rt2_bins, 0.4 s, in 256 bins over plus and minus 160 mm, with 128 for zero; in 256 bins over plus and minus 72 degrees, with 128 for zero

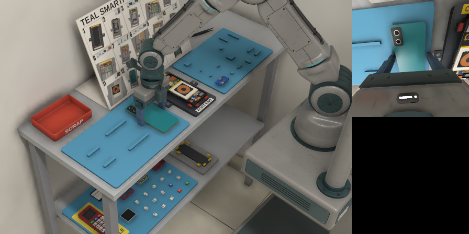R 479 271 18, -1 0 -100, 7 -100 -1, 88. Base. Camera -347 1124 1134, 47 -55 -69, -74 -67 4

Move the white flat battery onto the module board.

0 128 126 139 128 128 128 50 128 128 128
